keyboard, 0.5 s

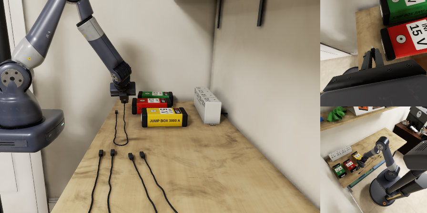R -164 316 1164, -3 73 69, 99 -4 10, 12. Base. Camera 1223, 1 28 96, 100 -2 0

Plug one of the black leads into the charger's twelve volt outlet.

> d20 r131 k11 q17 l17 x12
